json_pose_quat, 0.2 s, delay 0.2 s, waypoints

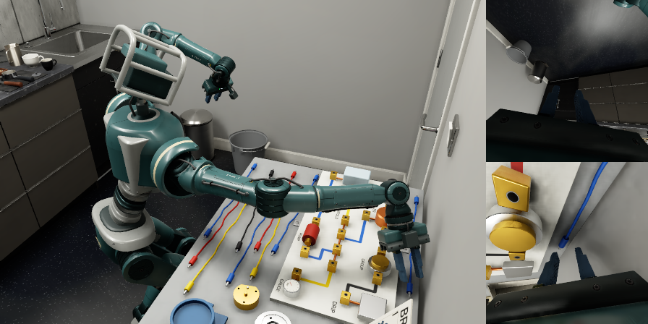R 381 -792 48, -14 -56 -82, 93 -35 8, 32. L 399 223 149, 0 58 -82, -100 1 0, 30. Base. Camera -347 -1155 844, 46 70 -54, 83 -55 -2
{"right": {"position": [0.381, -0.792, 0.048], "rotation": [0.203, 0.792, 0.532, -0.223], "gripper": 0.032}, "left": {"position": [0.399, 0.223, 0.149], "rotation": [0.214, -0.671, 0.677, 0.213], "gripper": 0.030}, "base": [0.000, 0.000, 0.000]}

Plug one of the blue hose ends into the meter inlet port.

{"right": {"position": [0.377, -0.798, 0.027], "rotation": [0.200, 0.789, 0.538, -0.219]}, "left": {"position": [0.399, 0.222, 0.150], "rotation": [0.214, -0.670, 0.678, 0.213]}, "base": [0.001, 0.000, 0.001]}
